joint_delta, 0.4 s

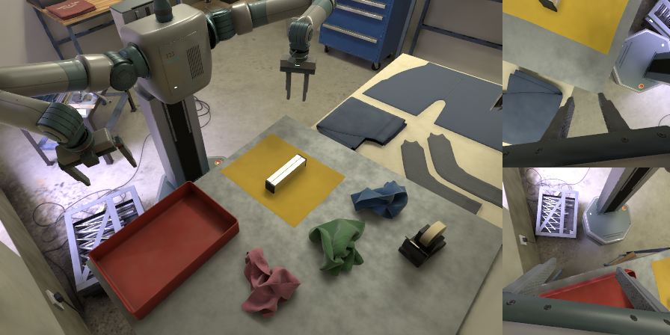R joints -4 110 10 115 -54 93 -133, 369 -467 212, -23 19 -95, 35 93 10, 128. L joints 105 58 -97 130 -80 89 12, 458 273 128, 0 0 -100, -86 -50 0, 52. Torso joints 659. Base. Camera 1134 -585 887, -51 45 -73, 70 71 -5

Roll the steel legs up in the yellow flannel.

R620394416446481496633500 B500500500
